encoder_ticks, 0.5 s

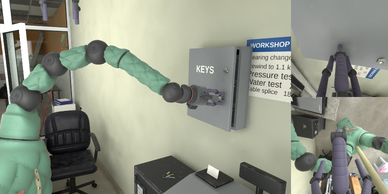R joints -53 18 5 62 -13 111 50, 341 63 775, 0 0 -100, 0 -100 0, 102. L joints 6 35 25 61 50 -49 63, 821 424 493, 75 64 -17, -21 47 86, 35. Torso joints 490. Camera 758 -539 670, -26 95 -18, 96 27 0
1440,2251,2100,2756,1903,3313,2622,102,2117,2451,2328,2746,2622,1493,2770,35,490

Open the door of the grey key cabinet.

1442,2250,2100,2757,1902,3312,2621,102,2171,2133,2488,3038,2266,1566,3043,0,490
